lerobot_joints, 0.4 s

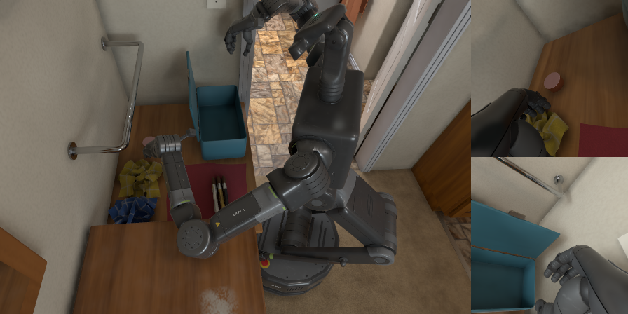R joints 114 65 -62 133 90 -103 66, 374 -238 358, -1 0 -100, 100 -2 -1, 36, tips 15 21 124, 21 72 126, 4 72 126, -13 73 121, -28 75 109. L joints 66 40 -62 102 53 -66 24, 547 121 81, -1 0 -100, -85 53 1, 85, tips 15 3 124, 21 -97 125, 4 -97 125, -12 -98 122, -27 -94 107. Torso joints 199. Base. Camera 117 704 1021, 15 -58 -80, -95 -30 3
{"right_j1.pos": 114.0, "right_j2.pos": 64.6, "right_j3.pos": -61.8, "right_j4.pos": 132.7, "right_j5.pos": 89.5, "right_j6.pos": -103.4, "right_j7.pos": 66.4, "right_grip.pos": 37, "right_thumb_x.pos": 15.0, "right_thumb_y.pos": 21.4, "right_thumb_z.pos": 124.2, "right_index_x.pos": 21.1, "right_index_y.pos": 71.9, "right_index_z.pos": 125.6, "right_middle_x.pos": 3.6, "right_middle_y.pos": 72.0, "right_middle_z.pos": 125.5, "right_ring_x.pos": -12.7, "right_ring_y.pos": 73.1, "right_ring_z.pos": 121.2, "right_little_x.pos": -27.7, "right_little_y.pos": 74.8, "right_little_z.pos": 109.5, "left_j1.pos": 65.5, "left_j2.pos": 40.1, "left_j3.pos": -62.3, "left_j4.pos": 102.3, "left_j5.pos": 52.8, "left_j6.pos": -65.9, "left_j7.pos": 24.2, "left_grip.pos": 89, "left_thumb_x.pos": 15.3, "left_thumb_y.pos": 3.4, "left_thumb_z.pos": 124.1, "left_index_x.pos": 20.9, "left_index_y.pos": -97.0, "left_index_z.pos": 124.9, "left_middle_x.pos": 4.1, "left_middle_y.pos": -96.9, "left_middle_z.pos": 125.3, "left_ring_x.pos": -12.4, "left_ring_y.pos": -97.7, "left_ring_z.pos": 121.6, "left_little_x.pos": -27.2, "left_little_y.pos": -94.0, "left_little_z.pos": 107.4, "t1.pos": 198.6, "forward.pos": 0.0, "left.pos": 0.0, "turn_left.pos": 0.0}

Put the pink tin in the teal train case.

{"right_j1.pos": 114.0, "right_j2.pos": 64.7, "right_j3.pos": -61.8, "right_j4.pos": 132.7, "right_j5.pos": 89.6, "right_j6.pos": -103.4, "right_j7.pos": 66.5, "right_grip.pos": 37, "right_thumb_x.pos": 15.1, "right_thumb_y.pos": 21.5, "right_thumb_z.pos": 124.6, "right_index_x.pos": 21.0, "right_index_y.pos": 72.0, "right_index_z.pos": 125.6, "right_middle_x.pos": 3.6, "right_middle_y.pos": 72.1, "right_middle_z.pos": 125.5, "right_ring_x.pos": -12.7, "right_ring_y.pos": 73.2, "right_ring_z.pos": 121.2, "right_little_x.pos": -27.6, "right_little_y.pos": 74.9, "right_little_z.pos": 109.5, "left_j1.pos": 68.6, "left_j2.pos": 27.4, "left_j3.pos": -63.9, "left_j4.pos": 84.9, "left_j5.pos": 51.2, "left_j6.pos": -63.0, "left_j7.pos": 19.5, "left_grip.pos": 89, "left_thumb_x.pos": 15.4, "left_thumb_y.pos": 3.6, "left_thumb_z.pos": 124.0, "left_index_x.pos": 20.9, "left_index_y.pos": -97.1, "left_index_z.pos": 124.9, "left_middle_x.pos": 4.1, "left_middle_y.pos": -97.0, "left_middle_z.pos": 125.2, "left_ring_x.pos": -12.5, "left_ring_y.pos": -97.8, "left_ring_z.pos": 121.6, "left_little_x.pos": -28.1, "left_little_y.pos": -97.3, "left_little_z.pos": 105.5, "t1.pos": 198.6, "forward.pos": 0.0, "left.pos": -0.1, "turn_left.pos": 0.0}
